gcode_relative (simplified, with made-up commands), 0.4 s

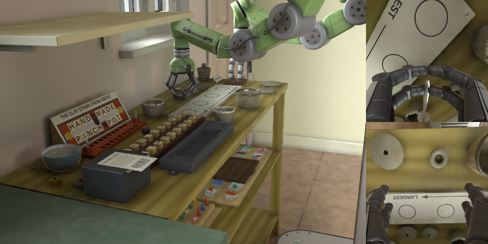R 423 -249 100, 0 0 -100, 0 100 0, 126, tips 18 -74 147, 18 74 147, -18 74 147, -18 -74 147. L 582 -20 49, 2 -3 -100, 78 62 0, 0, tips 18 7 130, 18 -6 130, -18 -10 130, -18 10 130. Base. Camera -60 1404 453, 39 -87 -31, -91 -40 -3

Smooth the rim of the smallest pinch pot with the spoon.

T2 G91 G1 X-19.1 Y-12.5 Z0.3
